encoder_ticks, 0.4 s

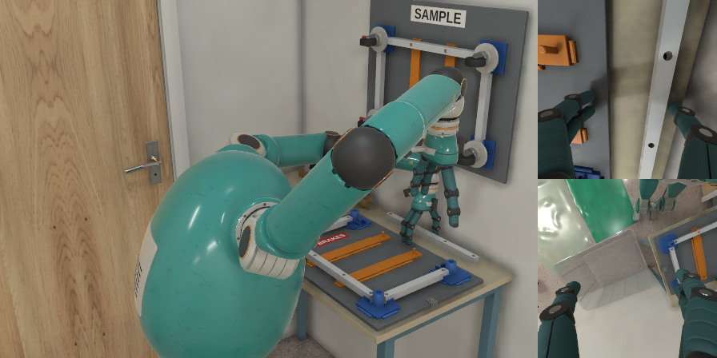R joints -4 140 51 101 139 -95 -46, 366 -243 1191, 0 0 -100, 0 100 0, 126, tips 0 -75 146, 12 74 147, -12 74 147. L joints 86 50 -68 57 -91 86 45, 602 281 824, -9 -3 -100, 93 35 -10, 103, tips 0 67 146, 12 -53 147, -12 -53 147. Torso joints 445. Base. Camera -162 -1238 1691, 18 91 -38, 98 -20 -3
2000,3638,2630,3200,3625,966,1527,126,0,-75,146,12,74,147,-12,74,147,3031,2618,1270,2693,1014,3028,2555,103,0,67,146,12,-53,147,-12,-53,147,445,0,0,2048

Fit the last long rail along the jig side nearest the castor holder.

2000,3638,2630,3200,3625,966,1527,126,0,-75,146,12,74,147,-12,74,147,3033,2614,1270,2682,1011,3024,2548,87,0,69,146,12,-33,147,-12,-36,147,445,0,0,2048
